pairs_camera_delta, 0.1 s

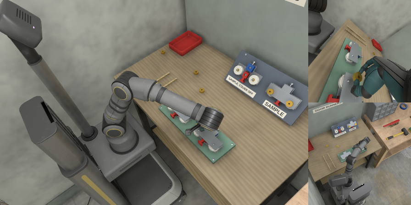R 183 89 960, 17 61 77, -16 -76 63, 11, tips 13 22 91, 14 54 92, 5 38 53. Base. Camera 891, -17 -61 -77

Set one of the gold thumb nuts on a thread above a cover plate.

position x=+1 y=+6 z=+6 rotation rx=-0.3 ry=-0.3 rz=+0.0 grip=-11 thumb thumb_x=-1 thumb_y=+6 thumb_z=-3 index index_x=+2 index_y=-9 index_z=-5 middle middle_x=+0 middle_y=+0 middle_z=+0 | base forward=+0 left=+0 turn_left=+0.0
